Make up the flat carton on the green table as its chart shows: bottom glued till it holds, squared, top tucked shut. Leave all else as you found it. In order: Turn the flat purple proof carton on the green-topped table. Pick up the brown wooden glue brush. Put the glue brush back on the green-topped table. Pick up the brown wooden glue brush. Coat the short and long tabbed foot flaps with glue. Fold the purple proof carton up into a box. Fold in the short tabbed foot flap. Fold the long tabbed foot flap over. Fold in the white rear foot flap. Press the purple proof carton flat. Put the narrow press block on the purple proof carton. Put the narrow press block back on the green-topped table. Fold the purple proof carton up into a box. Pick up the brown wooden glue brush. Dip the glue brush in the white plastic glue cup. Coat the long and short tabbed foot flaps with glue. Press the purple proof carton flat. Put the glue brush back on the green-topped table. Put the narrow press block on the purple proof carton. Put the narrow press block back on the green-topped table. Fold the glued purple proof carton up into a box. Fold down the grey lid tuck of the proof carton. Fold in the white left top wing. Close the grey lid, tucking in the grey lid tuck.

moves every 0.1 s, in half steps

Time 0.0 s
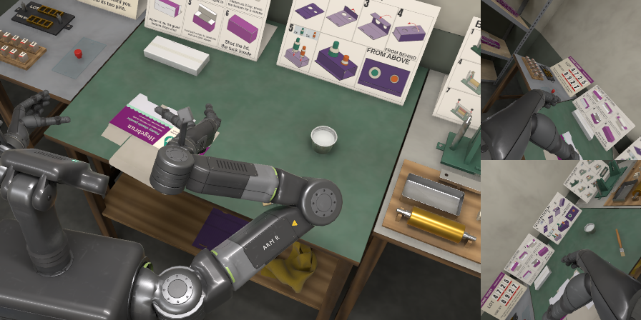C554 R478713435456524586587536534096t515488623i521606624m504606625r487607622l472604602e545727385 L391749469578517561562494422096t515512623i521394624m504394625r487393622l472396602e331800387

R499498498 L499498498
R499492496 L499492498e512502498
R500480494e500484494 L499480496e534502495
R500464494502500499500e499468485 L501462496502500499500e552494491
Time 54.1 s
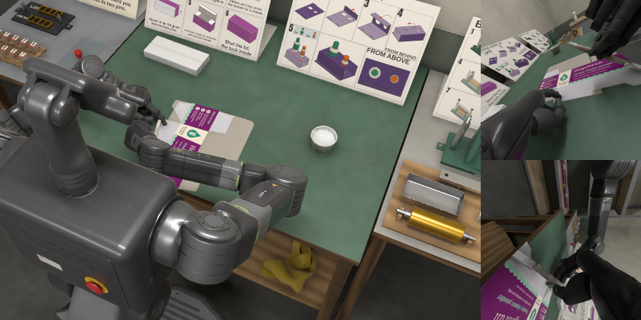C554 R450775464531568566410500543008t514534624i524557625m506557625r490543556l478541551e532742402 L438796497517597480401517499000t533422595i529390621m505460564r490463559l478462555e361749448

R506498508
R506498508
R506498508t502514496
R507498510
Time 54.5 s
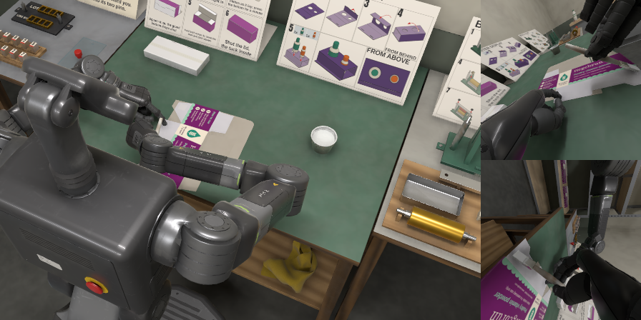C554 R451775465531568566410500543008t514534625i524557625m506557625r490543556l478541551e533741402 L438796497517597480401517499000t533422595i529390621m505460564r490463559l478462555e361749448

R506498508
R506498508
R506498508
R506498508
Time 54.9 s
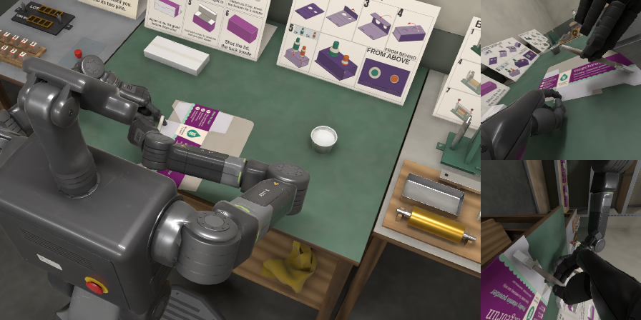C554 R452775467531568566410500543008t515534625i524557625m506557625r490543556l478541551e533741402 L438796497517597480401517499000t533422595i529390621m505460564r490463559l478462555e361749448

R504498509
R503488505
R504480503
R502480499
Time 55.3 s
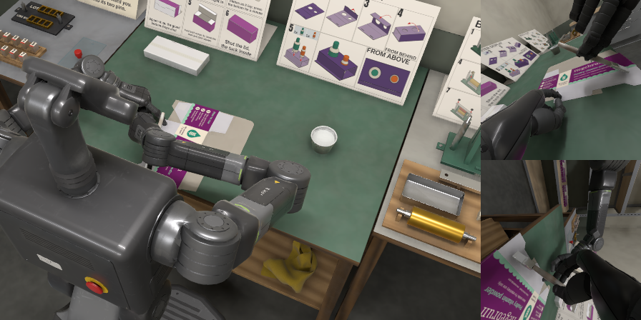C554 R452773468531568566410500543008t515534625i524557625m506557625r490543556l478541551e534739403 L438796497517597480401517499000t533422595i529390621m505460564r490463559l478462555e361749448

hold
hold
hold
R490500489 Li498509504
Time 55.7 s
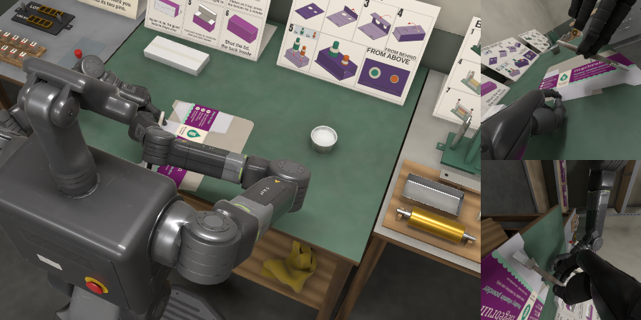C554 R452772468531568566410500543008t515534625i524557625m506557625r490543556l478541551e534739403 L438796497517597480401517499000t533422595i529390621m505460564r490463559l478462555e361749448

R479500479
R471502472
R472502473 Li498510503
R483506484 Li497511503
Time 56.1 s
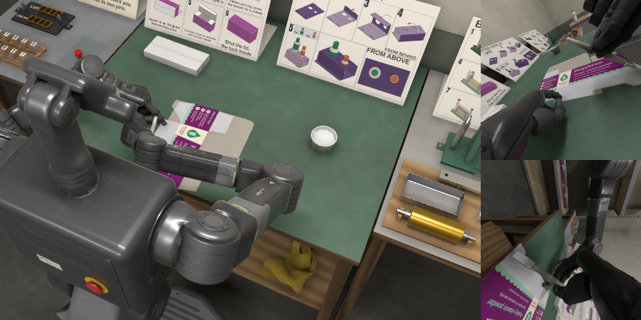C554 R447773464531568566410500543008t515534625i524557625m506557625r490543556l478541551e530741403 L438796497517597480401517499000t533422595i529391622m505460564r490463559l478462555e361749448

R493508494
R503508501 Li498509503
R504508503 Li498509502
R504506505t503514496i498493498m500493497
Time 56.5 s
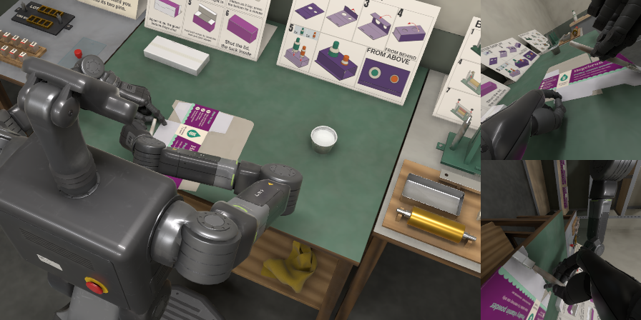C554 R447774464531568566410500543008t515534625i524557625m506557625r490543556l478541551e530743403 L438796497517597480401517499000t533422595i528391622m505460564r490463559l478462555e361749448

R503502507 Li498508502
R506500508 Li498507502
R507498510
R507498510
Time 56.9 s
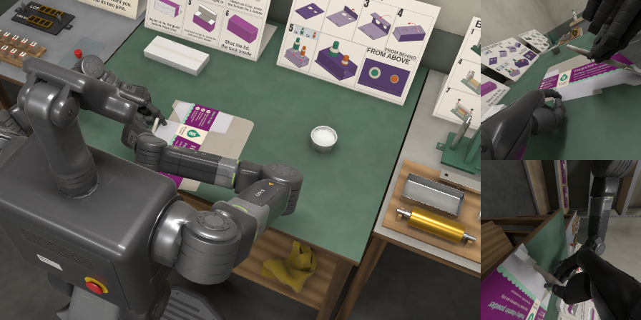C554 R448775466531568566410500543008t515534625i524557626m507556625r490543556l478541551e530742403 L438796497517597480401517499000t533422595i529390621m505460564r490463559l478462555e361749448

R506498508e503488505
R506498508e503490505
R506498508
R506500508
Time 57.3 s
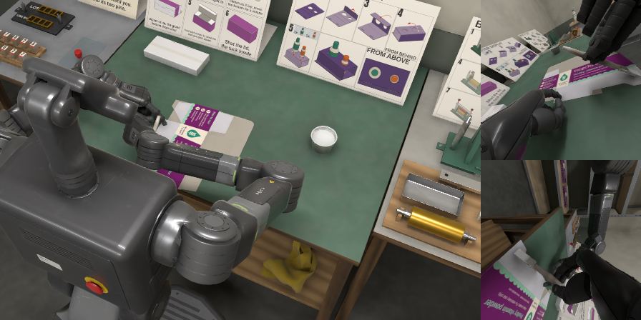C554 R449775468531568566410500543008t515534625i524557626m507556625r490543556l478541551e530741404 L438796497517597480401517499000t533422595i529390621m505460564r490463559l478462555e361749448

R506498508
R506498508 Li499508503
R504496509
R503488505
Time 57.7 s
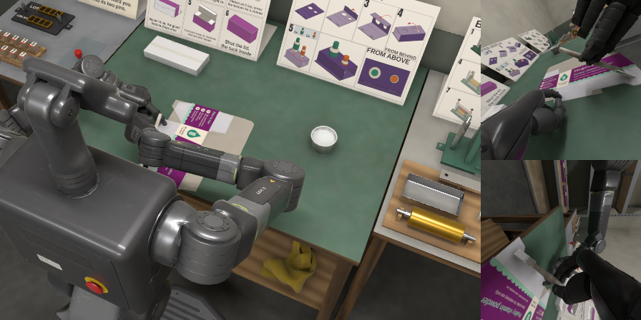C554 R449775469531568566410500543008t515534625i524557626m507556625r490543556l478541551e531740404 L438796497517597481401517499000t533422595i529390621m505460564r490463559l478462555e361749448

R504480503
R502482499
R502490499 Li498508502
hold
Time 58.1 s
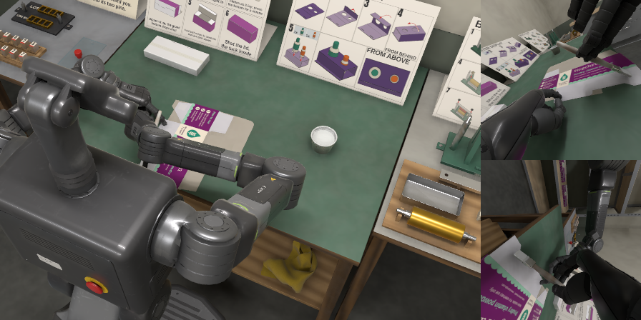C554 R450772470531568566410500543008t516534625i524557626m507556625r490543556l478541551e531739404 L438796497517597480401517498000t533422595i529390621m505460564r490463559l478462555e361749448

hold
hold
R510476498
R521454499
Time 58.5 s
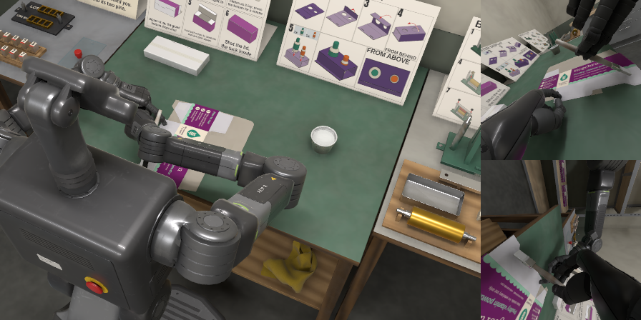C554 R450770470531568566410500543008t516534625i524557626m507556625r490543556l478541551e531738405 L438796497517597480401517499000t533422595i529390621m505460564r490463559l478462555e361749448

R546438498
R568440499t501514495m499494497
R592446498e578448469 Li498508503
R608452499
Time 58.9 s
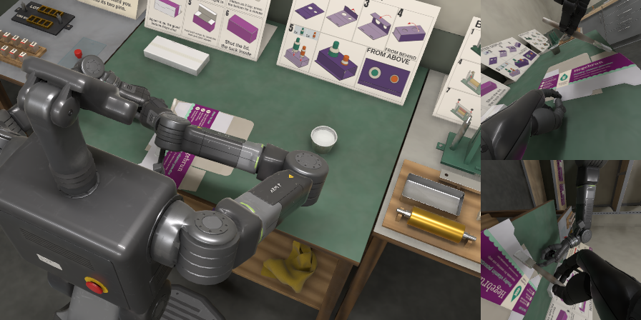C554 R464759470531568566410500543008t515534625i524557626m507556625r490543556l478541551e542731402 L438796497517597480401517499000t533422595i529390621m505460564r490463559l478462555e361749448

R617460500500504500500
R618470501500506500500
R619478508501510497500
R621484511503512496500
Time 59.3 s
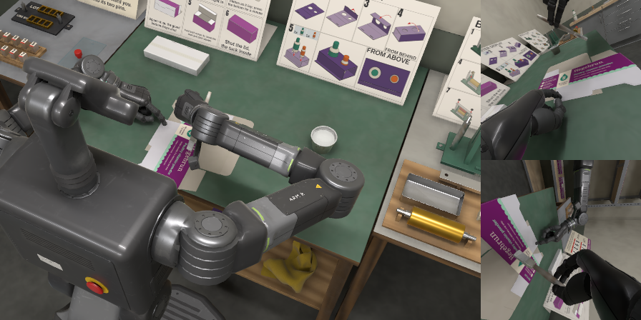C554 R486754470535567565411501547008t515534625i524557626m507556625r490543556l478541551e557722390 L438796497517597481401517499000t533422595i529390621m505460564r490463559l478462555e361749448

R619488512503514496500
R621490511505516497500e544472435
R619492512505516497500
R621494513505516496500
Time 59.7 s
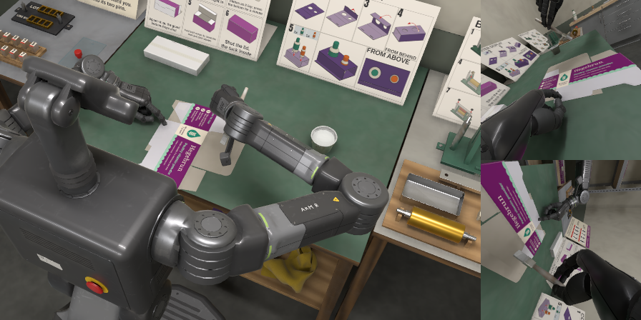C554 R510752473542565563417500555008t515534625i524557626m507556625r490543556l478541551e566717378 L438796497516597481401517499000t533422595i529390621m505460564r490463559l478462555e361749448

R619494512503514496500
R620492514503516496500
R617492513503516496500
R617492513505516496500
